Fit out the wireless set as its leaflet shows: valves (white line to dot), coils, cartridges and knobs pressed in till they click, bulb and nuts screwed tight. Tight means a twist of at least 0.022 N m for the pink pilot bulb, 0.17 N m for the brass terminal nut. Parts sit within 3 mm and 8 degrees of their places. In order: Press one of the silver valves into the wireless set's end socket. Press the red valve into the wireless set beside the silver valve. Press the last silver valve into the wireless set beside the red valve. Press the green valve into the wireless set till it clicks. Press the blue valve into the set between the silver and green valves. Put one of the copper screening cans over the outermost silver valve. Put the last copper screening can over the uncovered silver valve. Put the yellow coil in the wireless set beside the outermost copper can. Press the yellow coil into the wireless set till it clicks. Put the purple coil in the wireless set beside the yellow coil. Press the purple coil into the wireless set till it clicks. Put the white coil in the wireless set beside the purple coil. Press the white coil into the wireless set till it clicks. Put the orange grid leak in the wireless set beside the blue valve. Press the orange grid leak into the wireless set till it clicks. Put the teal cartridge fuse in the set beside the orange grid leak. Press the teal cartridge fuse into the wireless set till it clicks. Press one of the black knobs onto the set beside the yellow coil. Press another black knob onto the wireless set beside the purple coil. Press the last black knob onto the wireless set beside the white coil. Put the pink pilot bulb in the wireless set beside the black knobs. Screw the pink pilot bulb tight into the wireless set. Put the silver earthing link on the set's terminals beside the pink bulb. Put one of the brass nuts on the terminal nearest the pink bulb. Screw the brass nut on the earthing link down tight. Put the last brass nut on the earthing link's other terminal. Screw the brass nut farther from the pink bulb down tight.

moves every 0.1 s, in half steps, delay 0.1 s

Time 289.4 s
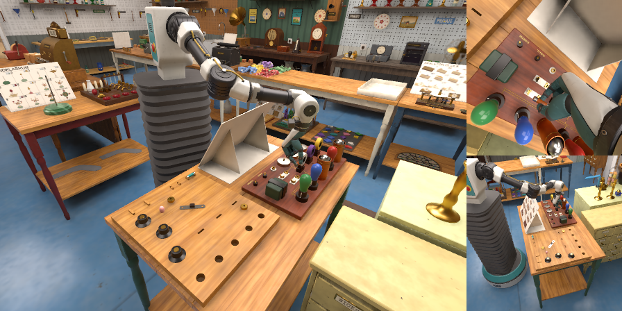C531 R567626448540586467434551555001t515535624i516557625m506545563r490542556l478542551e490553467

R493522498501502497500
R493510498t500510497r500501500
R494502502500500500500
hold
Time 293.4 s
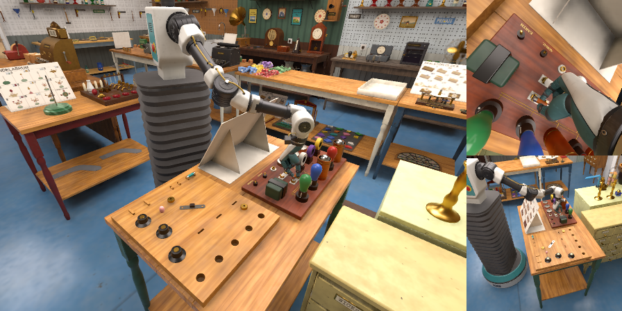C531 R566640447540586467435552556001t515535624i516557625m506545563r490542556l478542551e493562475

R496494501
hold
hold
hold
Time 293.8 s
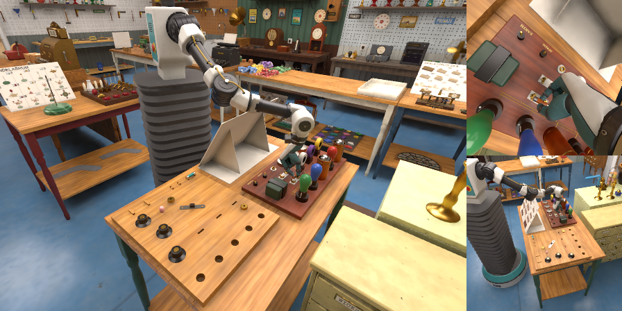C531 R566639447540586467435552556001t515535624i516557625m506545563r490542556l478542551e493562475

R497498503
R497502503502500499500
R497506503
R497506503
R497504503
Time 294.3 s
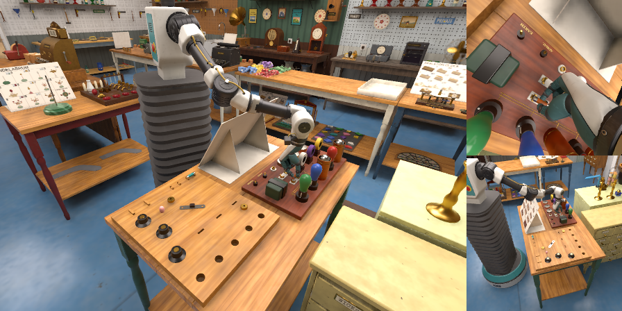C531 R566641448540586468435551556001t515535624i516557625m506545563r490542556l478542551e493562476

R498498501500502500500
R498498501
R497500503
R497504503
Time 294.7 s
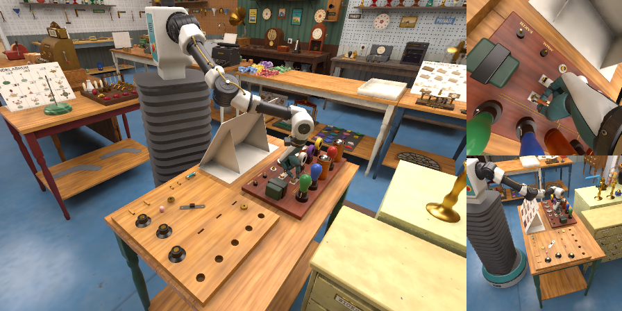C531 R566642447540586468436551557001t515535624i516557625m506545563r490542556l478542551e494563477

R497506503
R497496503
hold
hold
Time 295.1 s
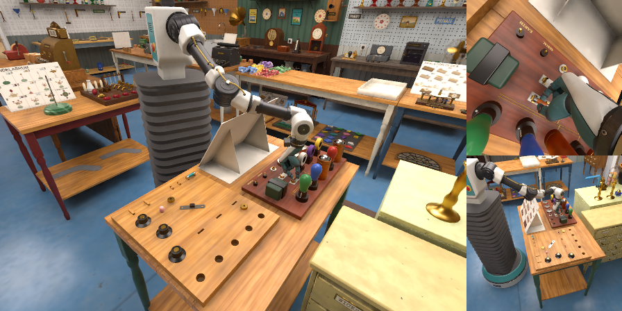C531 R566642448540586468436551557001t515535624i516556625m506545563r490542556l478542551e494563478

hold
hold
hold
R497490503
R497484503
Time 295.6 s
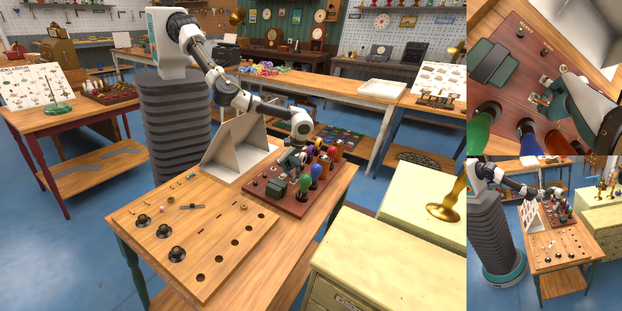C531 R566642448540586468436551557001t515535624i516556625m506545563r490542556l478542551e494563477

R496480501
R498480501
hold
R497492503
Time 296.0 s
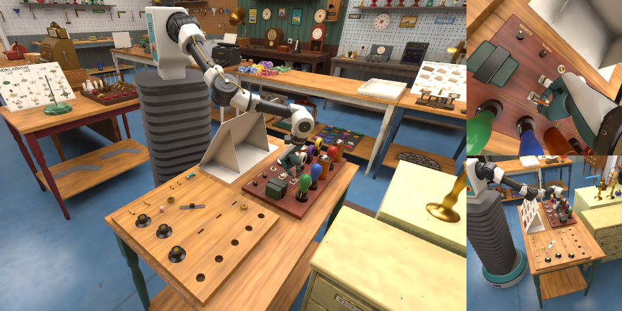C531 R566639447540586468436551557001t515535624i516556625m506545563r490542556l478542551e493562475

hold
hold
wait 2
R499500503501500497500
R499504503
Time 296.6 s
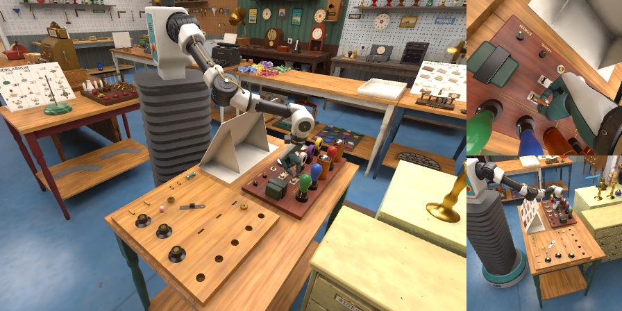C531 R566639448540586468436551557001t515535624i516556625m506545563r490542556l478542551e493561475

R497506503501500497500
R497502503
hold
R499498503
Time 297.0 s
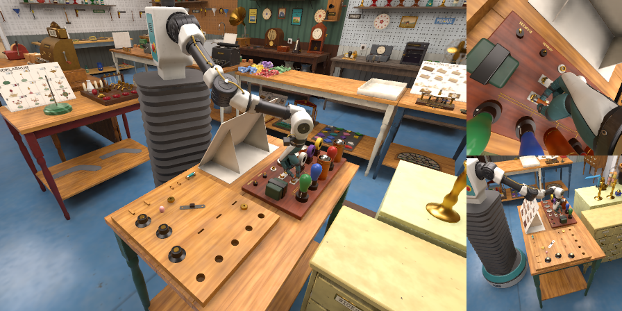C531 R566641448541586469436552557001t515535624i516556625m506545563r490542556l478542551e492562475

R499500503
R497504503
R496506501
R497506503
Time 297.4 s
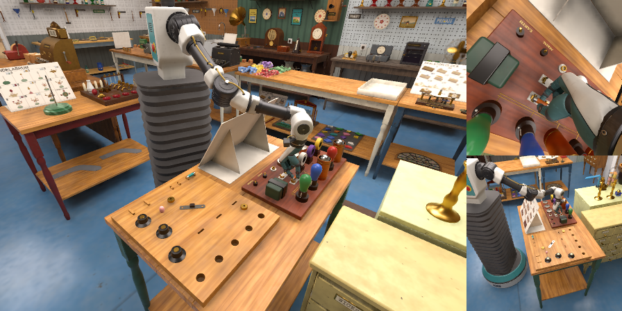C531 R566642448541586469436552557001t516535624i516556625m506545563r490542556l478542551e493562476

R497496503
hold
hold
hold
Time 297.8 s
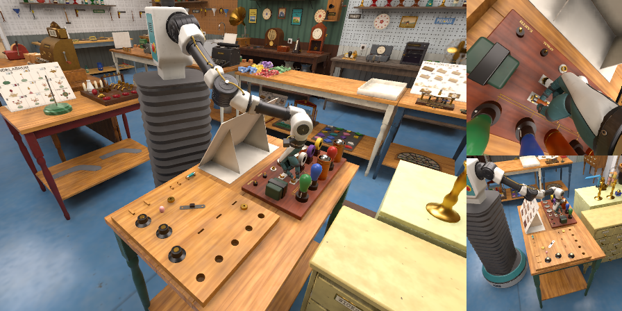C531 R566642448541586469436552557001t516534624i516556625m506545563r490542556l478542551e493563476

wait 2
Rt502513496i501490496
R499498503t503521492i503482492m500500501
R499502503t504527489i505476489
R499506503
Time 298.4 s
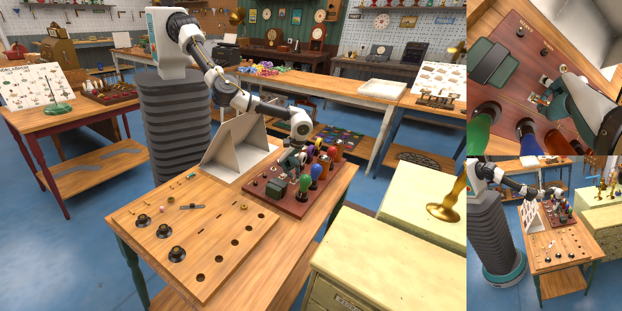C531 R566642448541586469436552557000t516535624i516556625m506545563r490542556l478542551e493563476

R497508503m500500499
R499512503t503528488
R499514503t503528488
R500498500
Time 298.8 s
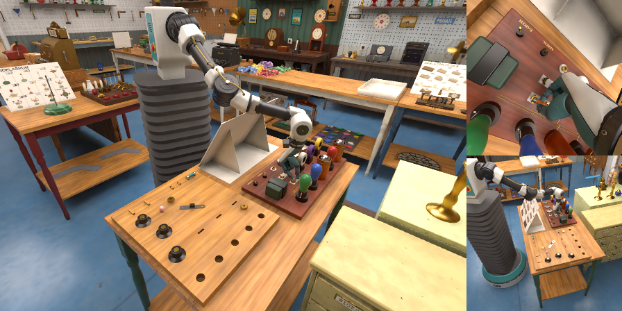C531 R566643448541585469436552557001t516533624i517553624m506545563r490542556l478542551e494563478

Ri504480490
Rt504530487
hold
hold
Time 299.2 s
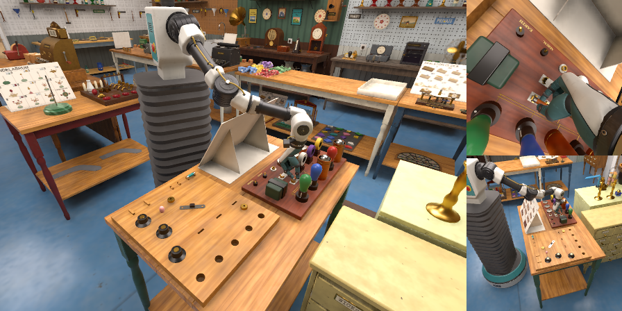C531 R566643448541586469436551557000t516534624i516554625m506545562r490542556l478542551e494563477

hold
R499498503t503523491i503482492
Rt501509497i501493497
R496496501t500499500i498501500
R496494499t499497500i496502500
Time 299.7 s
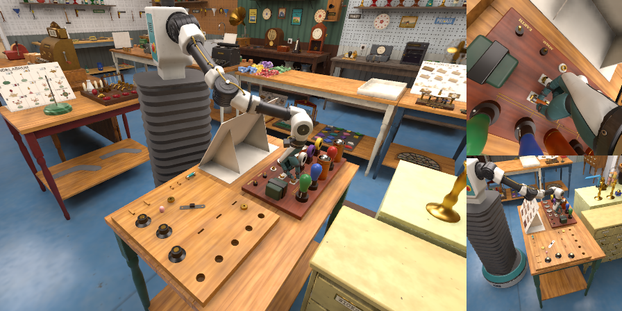C531 R566642448541586469436552557001t517534624i522555625m506545562r490542556l478542551e494563477

R496488501t500496500i499504500
R496482501i499504500
R496476499t500499500i499503500m500500501
R496476499i499502500m500499503r500499502l500499501
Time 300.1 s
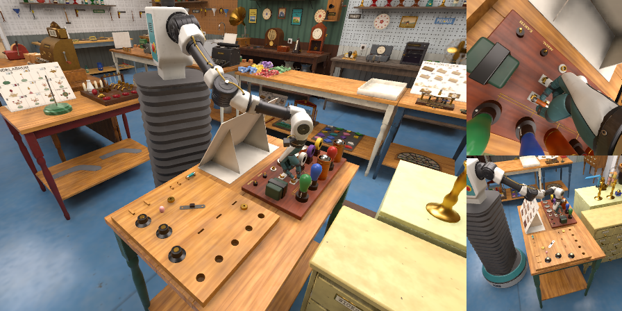C531 R566641448541586469436552557007t516530624i517559625m506545562r490542556l478542551e493562475

R496482501i499502500m500499505r500499504
Rt499501500i499502500m500500503r500499503l501498505
Rm500500506r500499506l500500504
Ri499501500m500500505l500499503
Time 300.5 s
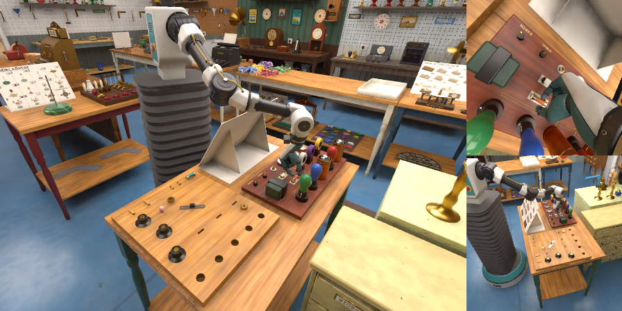C531 R566638447541585469436552557008t516530624i516562625m506544567r490541559l478540553e491560473

Rm500501504r500499505l500500502
Rt500505500i500497500m500500504r500500503l501499503
hold
Rt500504500i500496500
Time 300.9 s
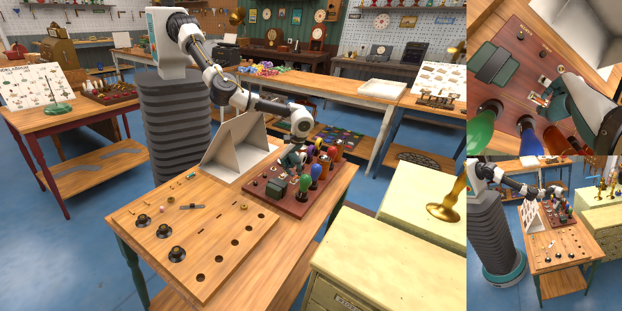C531 R566638447541586469436552557006t515531624i515562625m507544572r490540565l478539558e492560473

Rt500504500i500496500
Rt500504500i501496500l500500501
Rt500504500i501496500
Rt500504500i501496500
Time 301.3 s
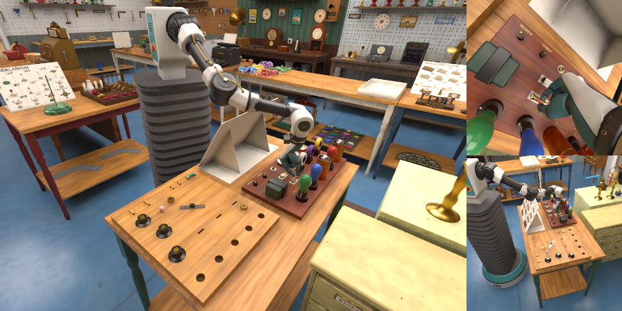C531 R566638447541586469436552557000t515537624i516557625m507543574r490540566l479539559e492560473

Rt500504500i500496500
R497498503i500497500
R497502503t500505498i500495498m500500499r500500499l501500499
R499506503t501512496i502488496m500500497r500500497l501500497
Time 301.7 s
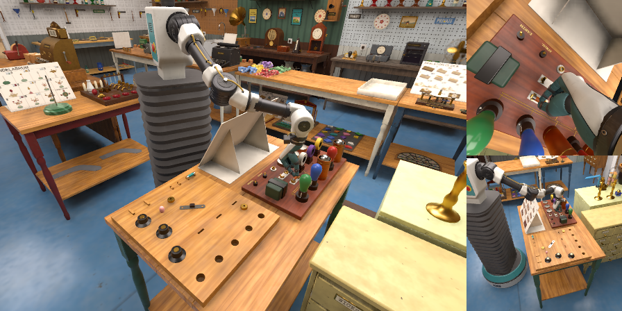C531 R566639447541586469436552557000t515541625i516554626m507543574r490540566l478539560e492560473

R499508503i502489496
R498508501t501504499i501496499m500500497r500500497l501500497
R498510501m500500497r500500497l500500498
R500512500t500504498m500500497l500501498
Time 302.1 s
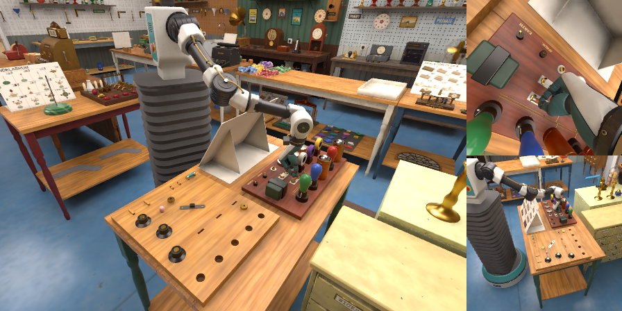C531 R565640448541586469436552557000t515541624i517552625m507543571r490540563l479539557e492561475

R500514500t501507497i501495498r500501498
R501514497i501495498r500501499
R501514497t501509497i501495498r500501500
hold
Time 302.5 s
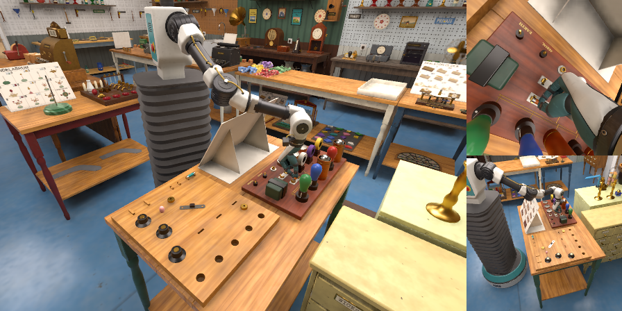C531 R565641448541586469436552557000t515539624i517550625m507543568r490541560l479540555e493562476

hold
R503502495t500508498i500497499m500500501r500500501l500500501
R500492494t500499499i499505500m500500503r500500502l500500502
R483480487t500490500i498514501m500500505r500499504
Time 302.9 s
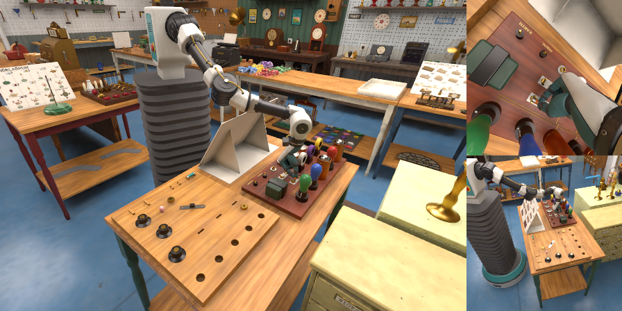C531 R565641448542586469436552557000t515540624i517550625m507543568r490541561l479540555e493562476

R466466482t500486500i498515500m500500505r500498503l500500502
R468442487i499512500m500500502r500500502l500500502
R485428501m500500501r500500502
R511432515i500502500l500500501
